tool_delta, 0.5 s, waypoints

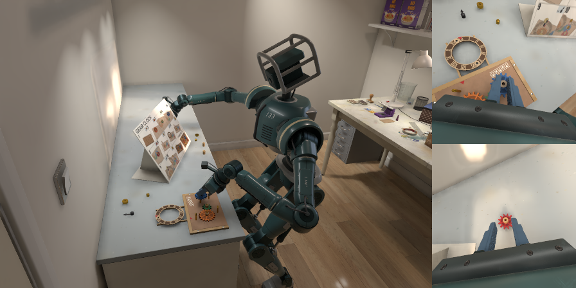R -333 769 1647, -70 72 3, 4 0 100, 32. L -47 765 958, -60 75 29, 44 0 90, 14. Base. Camera 836, 1 49 87, 100 -2 0

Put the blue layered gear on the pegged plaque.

R501499500500500500500 L500500505500500498487 B500500500
